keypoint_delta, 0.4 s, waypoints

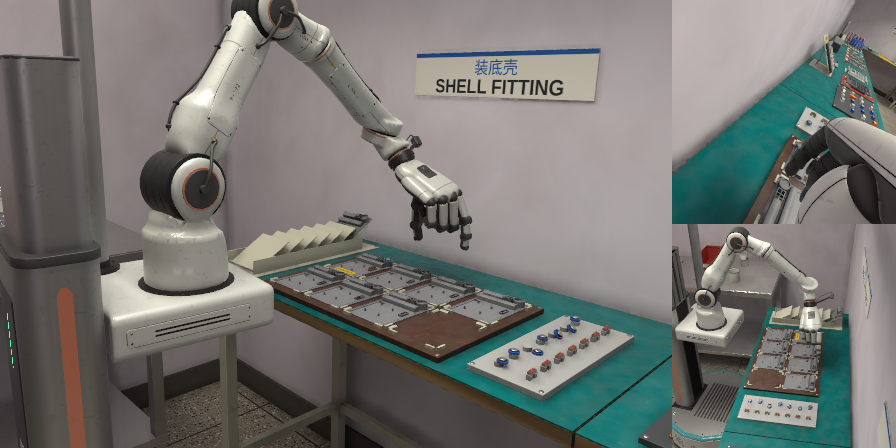R 253 349 1368, 13 99 11, 73 -2 -68, 72, tips 21 2 177, 21 130 178, 9 62 105, -14 57 94, -30 57 83. Base. Camera 456, 0 23 97, 100 -2 0

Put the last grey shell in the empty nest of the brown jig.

R403496618526493519520492526t500500500i500500500m500500500r500500500l500499502 B500500500
